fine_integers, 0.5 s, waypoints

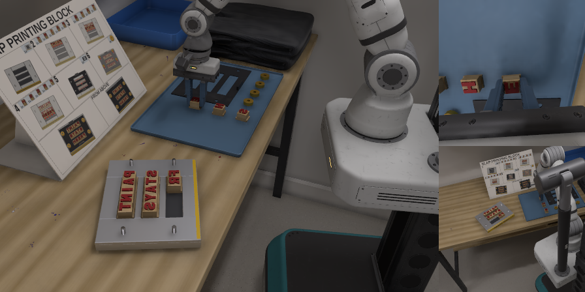R 514 -70 29, -1 0 -100, 98 -20 -1, 25. Camera 397 988 655, 4 -81 -59, -100 -8 5
51412,-6997,2936,-24358,-19792,67,2499

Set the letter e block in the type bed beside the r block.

51470,-3099,7516,-23983,-20280,39,1899
